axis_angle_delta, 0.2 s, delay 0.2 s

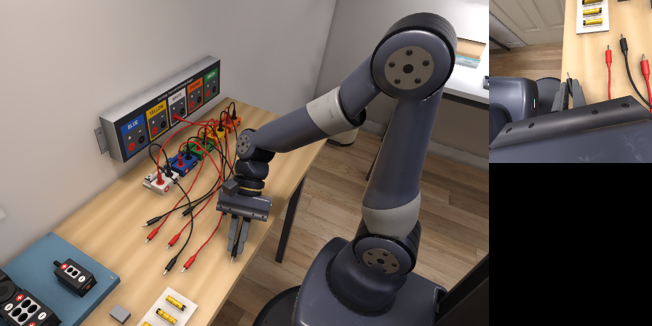R 330 136 37, -18 58 -79, 96 29 0, 10. Base. Camera 146 486 625, 35 -67 -66, -86 -51 7

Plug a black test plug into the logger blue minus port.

position: 1.4 -0.6 5.8; rotation: 0.14 0.18 -0.97 16.0; gripper: 0.0
base: 0.0 0.0 0.0
